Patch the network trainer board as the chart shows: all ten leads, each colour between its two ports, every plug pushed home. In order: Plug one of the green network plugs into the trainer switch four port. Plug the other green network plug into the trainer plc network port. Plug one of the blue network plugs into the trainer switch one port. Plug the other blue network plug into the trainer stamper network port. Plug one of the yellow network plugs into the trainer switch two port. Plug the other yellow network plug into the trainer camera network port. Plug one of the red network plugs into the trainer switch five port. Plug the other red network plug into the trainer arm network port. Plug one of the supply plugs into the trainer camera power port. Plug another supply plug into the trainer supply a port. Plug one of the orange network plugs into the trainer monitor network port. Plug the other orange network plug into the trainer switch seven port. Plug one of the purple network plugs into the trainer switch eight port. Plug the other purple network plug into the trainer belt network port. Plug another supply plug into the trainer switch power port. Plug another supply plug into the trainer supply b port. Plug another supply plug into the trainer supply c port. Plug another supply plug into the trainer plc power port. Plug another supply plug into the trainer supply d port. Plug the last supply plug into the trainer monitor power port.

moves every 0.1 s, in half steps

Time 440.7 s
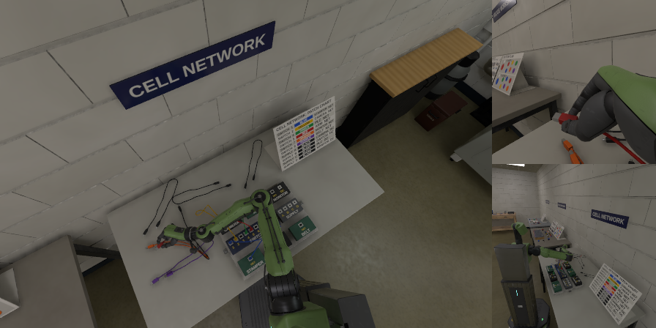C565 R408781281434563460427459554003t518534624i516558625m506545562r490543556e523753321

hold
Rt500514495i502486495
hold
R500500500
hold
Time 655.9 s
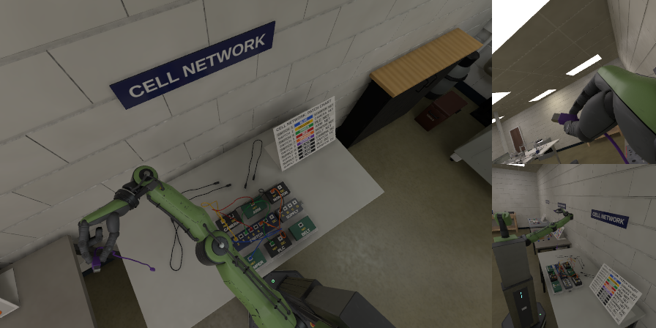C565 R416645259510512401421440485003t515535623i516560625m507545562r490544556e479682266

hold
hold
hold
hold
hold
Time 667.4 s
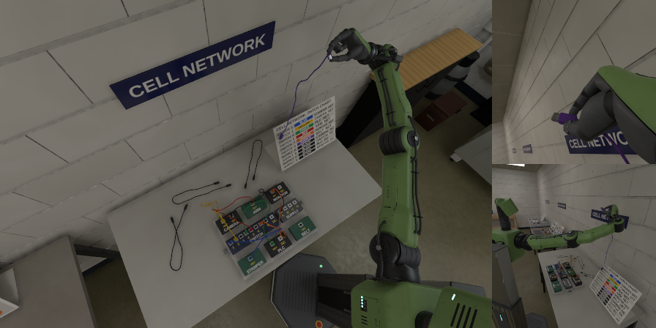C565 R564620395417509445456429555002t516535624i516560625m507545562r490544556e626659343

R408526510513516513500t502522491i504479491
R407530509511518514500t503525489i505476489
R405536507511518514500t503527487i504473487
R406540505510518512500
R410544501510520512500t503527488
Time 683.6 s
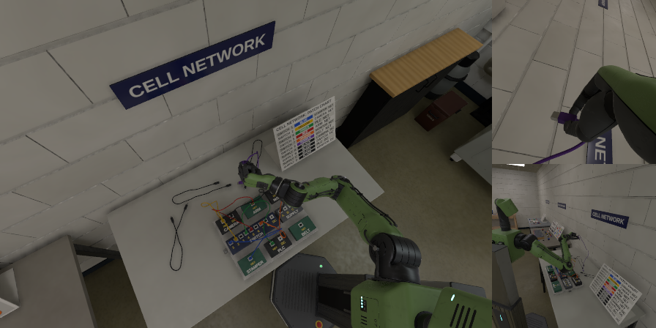C565 R504702342462524589408481466003t516535623i516560625m507545562r490544556e603731328

R528568459490494485500t500511497i502487496
R528570459490494485500t501514495i503484494
R528572462489494486500t501513496i503486495
R527572463489494486500
R525572464490492488500t500512496i501488496
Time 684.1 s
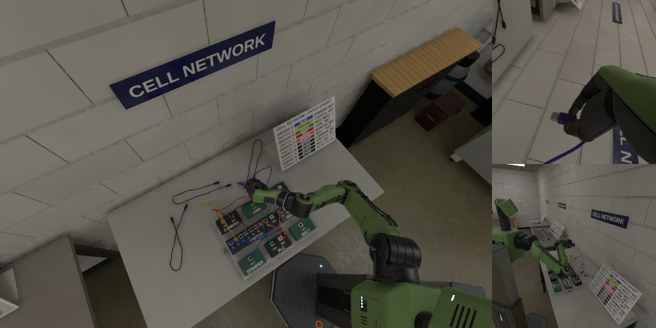C565 R511722331462536585408490463003t515535624i517560625m507545562r490544556e613736324

R522574464488492489500t501512496
R523576465488492489500
R523574465488492489500
R526574466487492490500
R528574467487492490500
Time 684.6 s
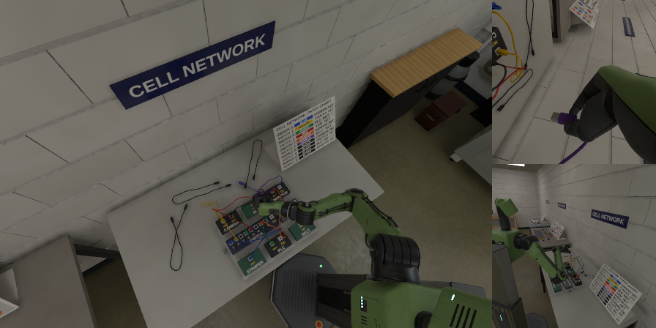C565 R517742322460549577410494457003t515535624i516560625m507545562r490544556e624741317

R529572466487492490500
R532572466487494490500
R535570467488494492500
R535564467488494492500
R534556469489496493500
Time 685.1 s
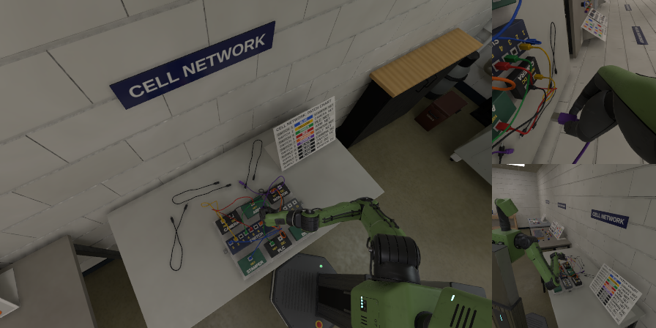C565 R526761313460560569412496452003t515535624i516560625m507545562r490544556e635745308

R533548473489496493500
R528540477491498495500
R522530482493498495500
R518524488495498497500
R512514493
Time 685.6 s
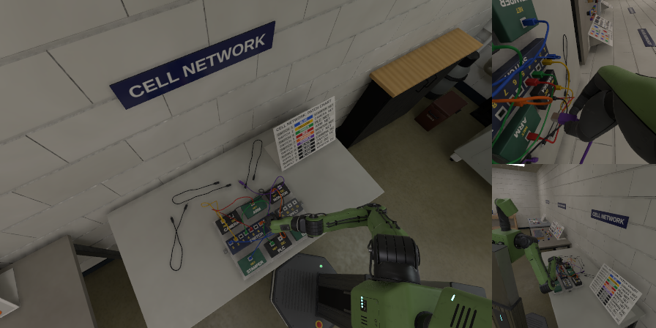C565 R532771307461566564413496451003t515535624i516560625m507545562r490544556e643746302

hold
hold
hold
R497514503
R495530507
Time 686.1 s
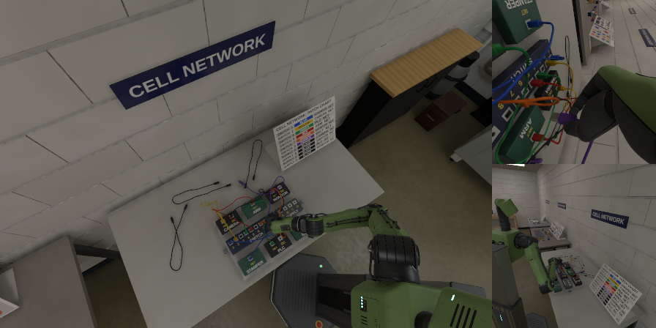C565 R533774307461567563413496450003t515535624i516560625m507545562r490544556e644746302

R495542507502498499500
R495550507
R497550505
R498546504
R500542503
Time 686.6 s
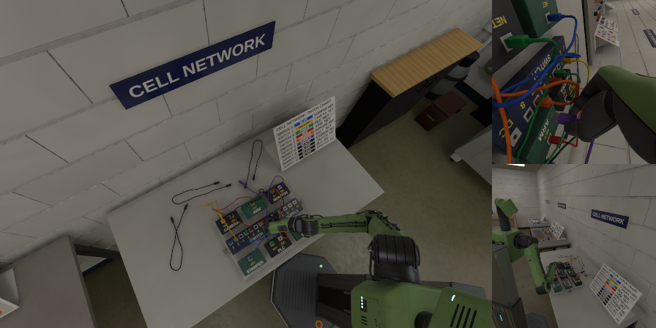C565 R532787309461566564414497450003t515535624i516560625m507545562r490544556e643749295

R500538503
R501532502
R502526499
R502520499
R502514499
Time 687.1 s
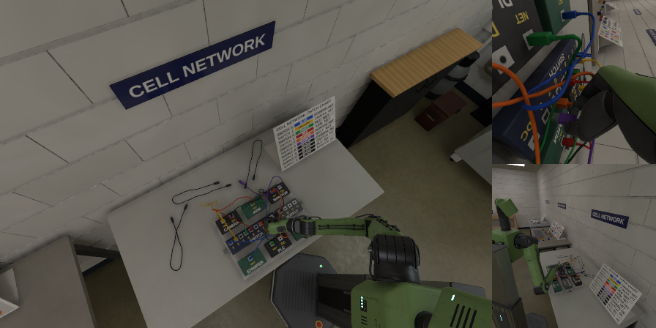C565 R532794309461566563414497449003t515535624i516560625m507545562r490544556e643752291

R500508500
hold
hold
hold
hold
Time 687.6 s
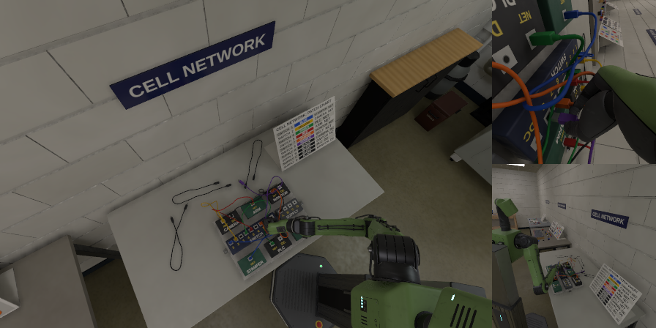C565 R532795309461567563414497449003t515535624i516560625m507545562r490544556e643752290

hold
hold
hold
R508500494500498500500
R517500489499498498500
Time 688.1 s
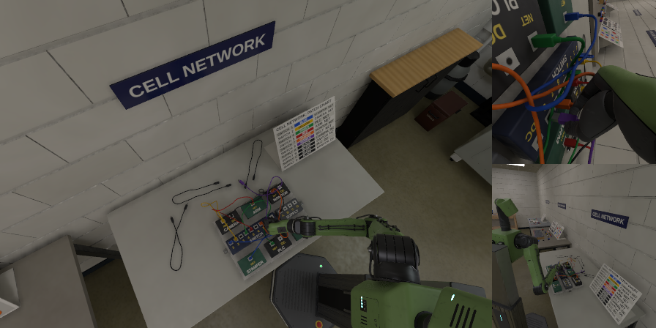C565 R533795308460567563414497449003t515535624i516560625m507545562r490544556e644751290

R521498488499498498500
R520500489499498498500
R512506493
R503510497
R491508505
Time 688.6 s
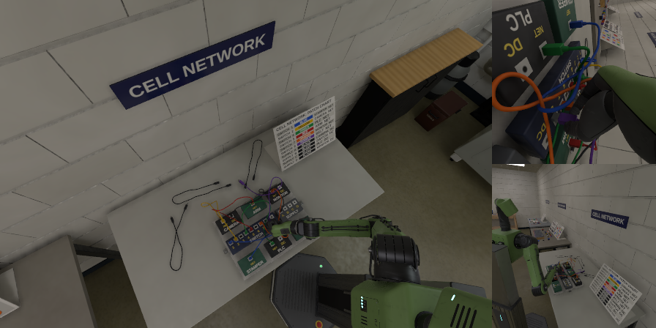C565 R536796307460568562415498448003t515535624i516560625m507545562r490544556e647750290

R482502510501502502500
R480500511501502502500
R480500511501502502500
R487500506
hold
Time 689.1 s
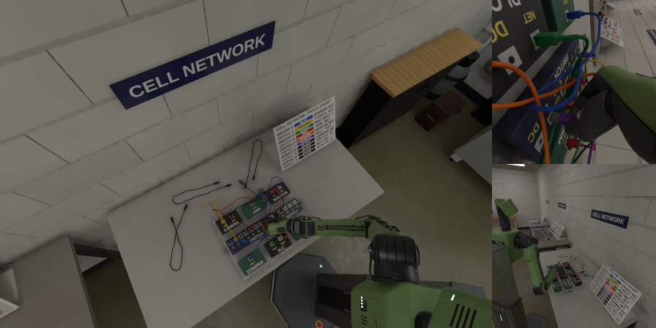C565 R532796309460566563414497449003t515535624i516560625m507545562r490544556e643752290

hold
R500500500
hold
hold
R498502501
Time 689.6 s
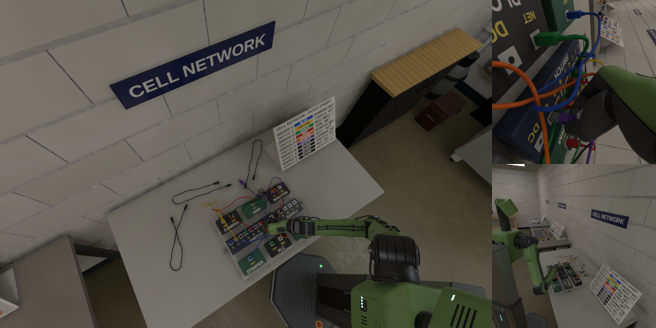C565 R532796309460566563414497449003t515535624i516560625m507545562r490544556e643752289

hold
hold
R500500500
hold
hold
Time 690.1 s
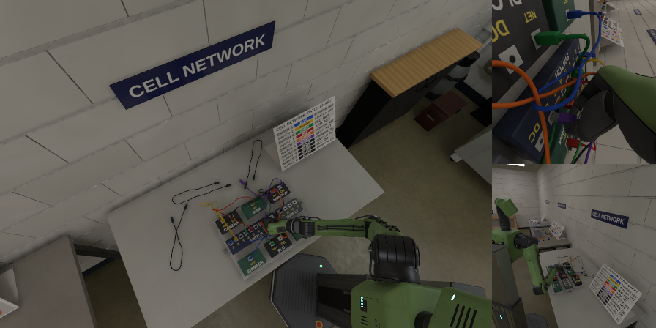C565 R532796309460566563414497449003t515535624i516560625m507545562r490544556e643752290

hold
hold
hold
hold
hold
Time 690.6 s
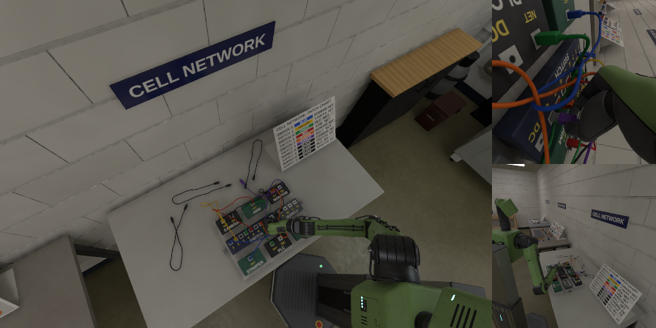C565 R532796309460566563414497449003t515535624i516560625m507545562r490544556e643752290

R500498500
R500496500500500503500
R498496501
hold
hold
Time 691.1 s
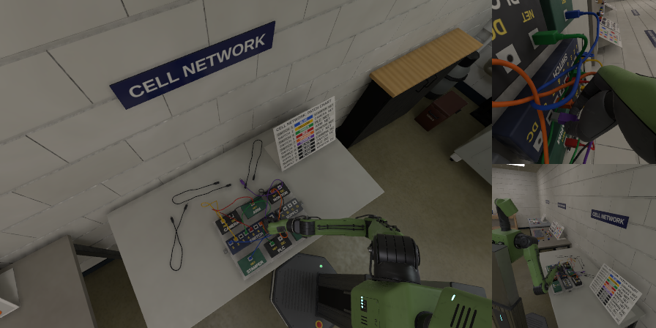C565 R532796309460566563414496449003t515535624i516560625m507545562r490544556e643752290

hold
R498500501
R500500503
R501502502
R500504500
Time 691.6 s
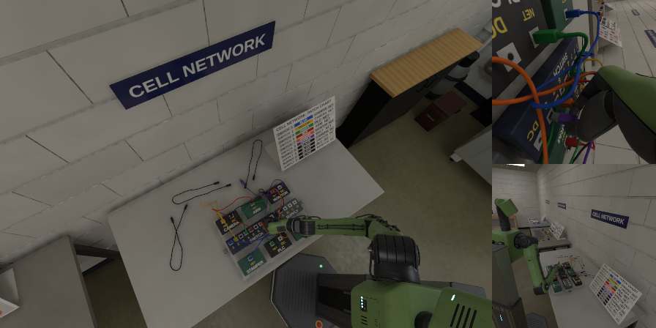C565 R532796310460566563414496449003t515535624i516560625m507545562r490544556e643752291

R500506500
R500506500
R500504500
hold
Rt503516495i503484495
Rt503519493i503481493
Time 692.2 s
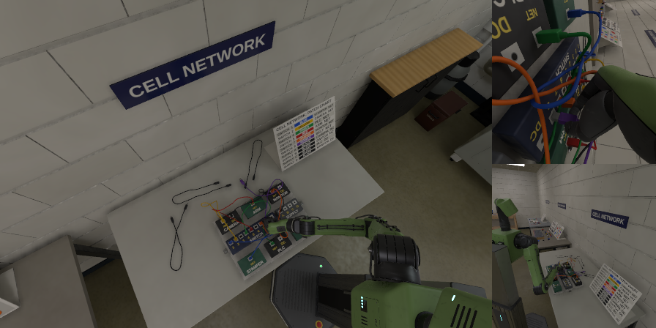C565 R532797310459566563414496449003t514535624i516560625m507545562r490544556e643752290

R500502500t503523491i504477490
R502502499500500500500t504527489i505474488
R502504496t504529487i505471486
R505504496
R505502496t505529487
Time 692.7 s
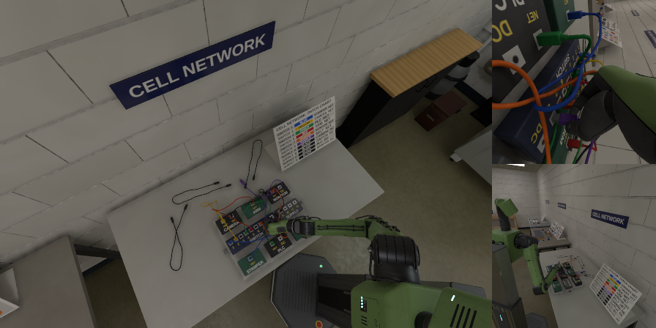C565 R532797309459566563414496449001t513536624i516560625m507545562r490544556e643752290

hold
hold
hold
R506508501500500500500t506532485i507468484
R510514502t506533484i507467483
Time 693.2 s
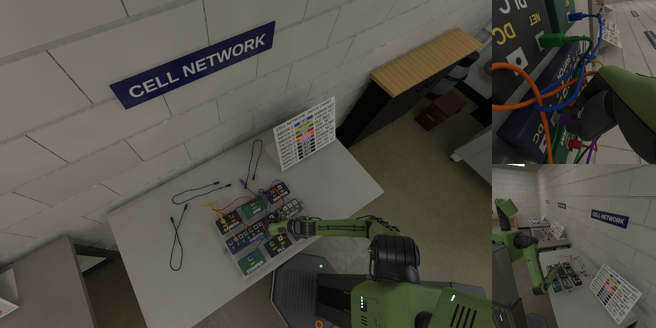C565 R533798309459566563414495448001t513537624i516560625m507545562r490544556e644752289

R508518504
R508520506500500497500
R508520506
R511524507
R512526508
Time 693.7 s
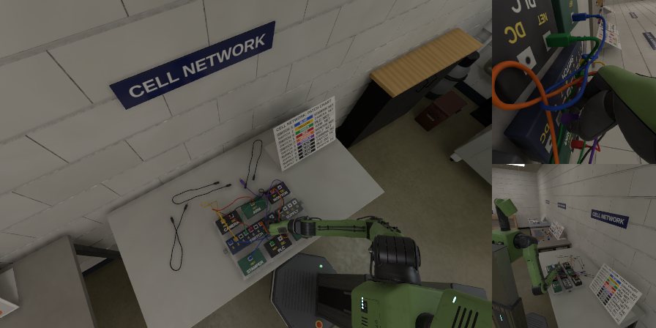C565 R533799309458566562415494448000t511538623i515561626m507545562r490544556e644752289

R513526510
R510528510
hold
R510526510
hold
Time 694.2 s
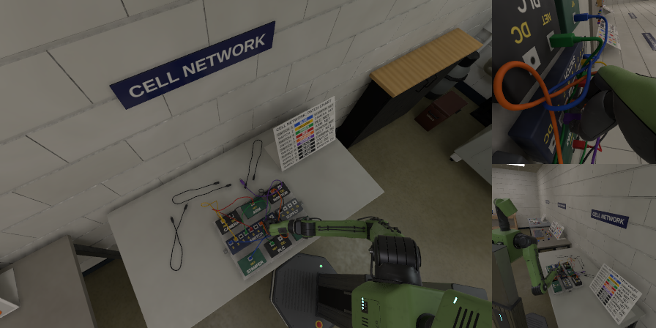C565 R533800309457565562415494448000t509540622i515562626m507545562r490544556e644752289

hold
hold
R512524511
R514526511
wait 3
R507512505t510527487
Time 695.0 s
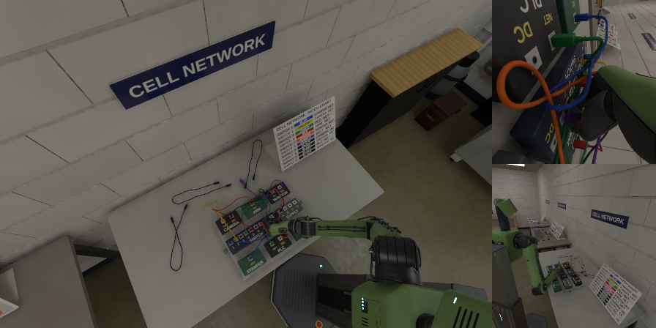C565 R533801309457565562415494448000t508541622i515563626m507545562r490544556e644752289

R501502502
R500502500t510527488i507465483
hold
hold
R501500502
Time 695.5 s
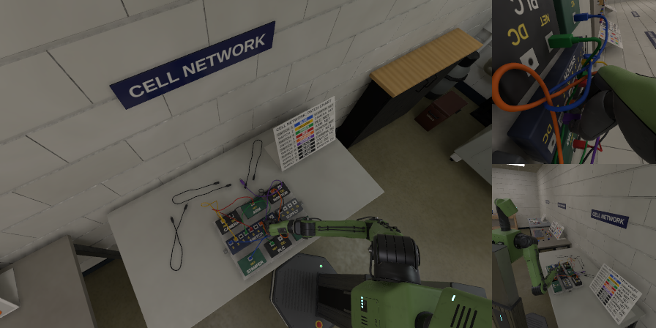C565 R533800308459566563414495448000t509539623i515562626m507545562r490544556e644752288

R501498502
R501500502t509527487i507466484
R503502500t508527488i506467485
Rt507519492i505475489m500499503r500499502
Rt506503498i502490496m500497505r500497506
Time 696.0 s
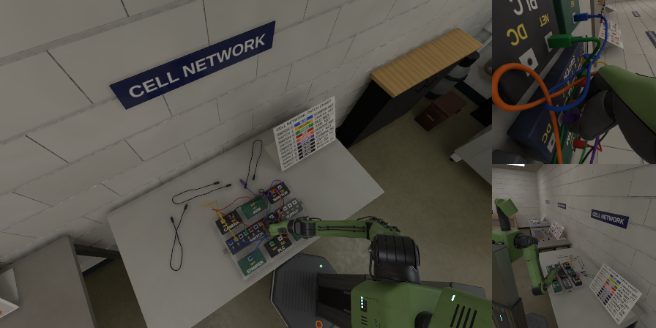C565 R533800308459566563414496448000t510539623i515562626m507545563r490543556e644752288

Rt505492501i500501499m499500507r500499507
Rt505491502i500502500m499500509r500498507
Rt503492502i500502500r500499505
Rt501496501i500501500m500499504
R504490492t500499500m500500502
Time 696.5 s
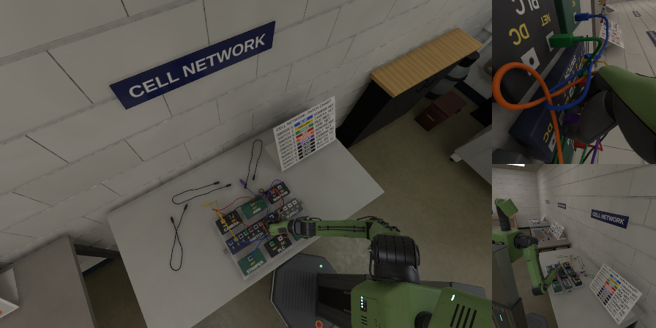C565 R534800309459567563414496448011t516529625i515565626m506543573r490540566e644752288

R509482485
R513478481499498498500
R512478483i500499500
R506484488
hold
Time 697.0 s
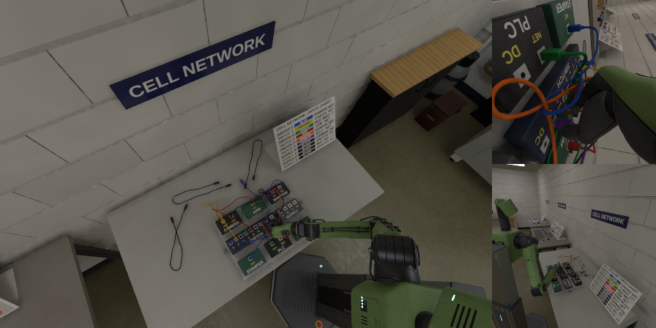C565 R536795305459567562415497447010t515529625i515564626m506543574r490540566e647750288

hold
hold
R520502509500498497500t500504500i500496500
R536506522501496494500t499505500i500495500
R526516535501498494500t499505500i500494500
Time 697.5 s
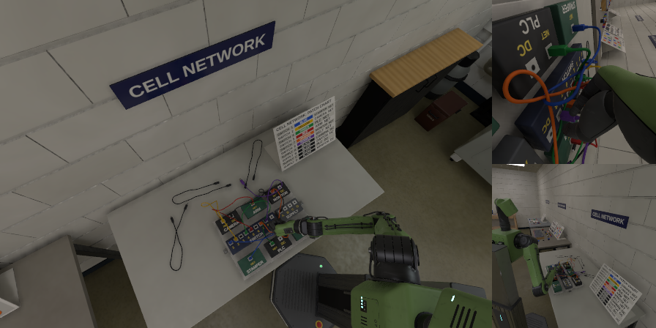C565 R541796308460568561416499446004t515533625i515560626m506544574r490540566e650747293

R508528545502502496500t500505500i501495500
R491530543503504497500t501503499i501496499
R481524536504504499500t501512496i502488496m500500498r500500498
R478514530503504500500t500502499i500497499m500500499r500500499
R480508529503504500500t500506498i500495498m500500498r500500499
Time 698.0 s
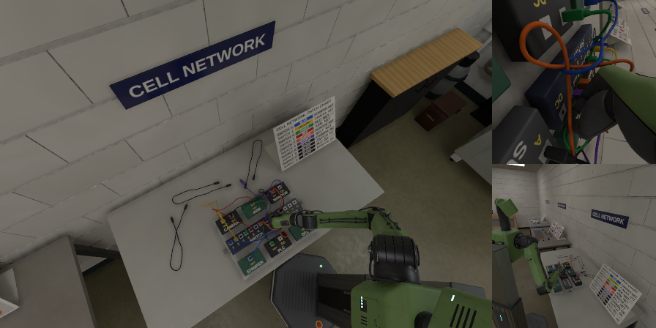C565 R538802318463567564414501449000t515539623i517553624m506543573r490540565e646747298

R483506530503504500500t501510497i502490496m500500497r500500497
R483506527503504500500t501513495i502487495m500500497
R489504514t501513495i502488495m500500497r500500497
Rt501511496i502489496m500500497r500500497
Rt500496502i499505502m500499503r500500505
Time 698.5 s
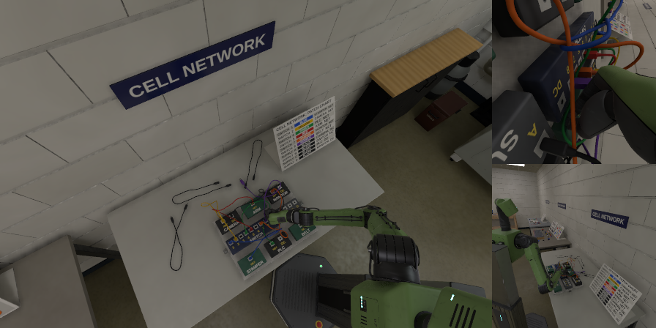C565 R536803323464566566413502451000t515541623i517551624m506543569r490540561e643748299

hold
hold
R498500501m500501502r500500501
hold
hold
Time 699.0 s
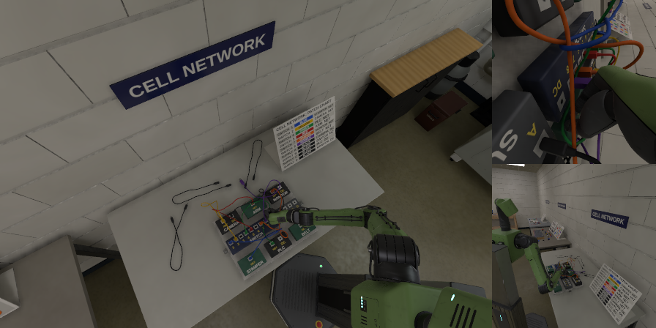C565 R535803323464566566413502451000t515537625i516556626m506543574r490540566e643748299

Rm500500501
hold
hold
hold
R506486501494502502500i500501500
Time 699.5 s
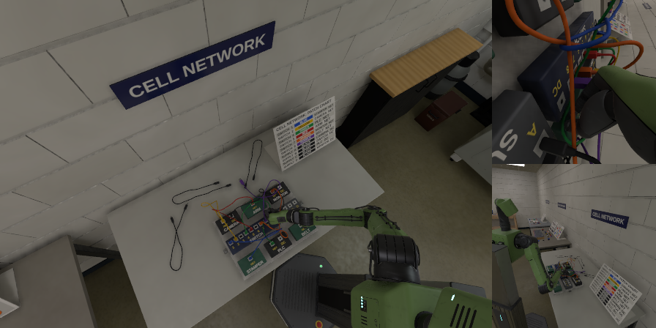C565 R536803323464566566413501451000t515537625i516556626m506543574r490540566e643748299

R512474506488504504500t500493500i499507500
R520480518484504505500
R523492525484504505500
R515498519490502503500
hold
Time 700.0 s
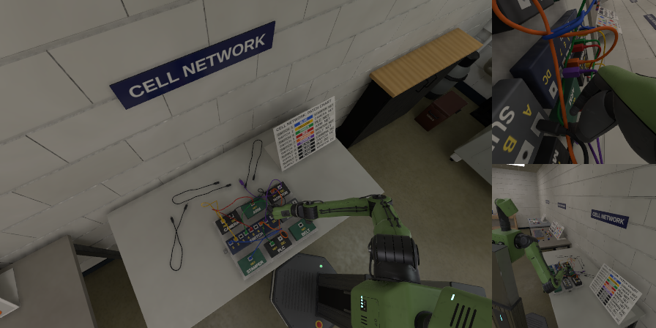C565 R540799326463572558412492454006t516532624i515562626m506543574r490540566e646739310

hold
R503500500500500500500t499498500
hold
hold
Rt499498500
hold
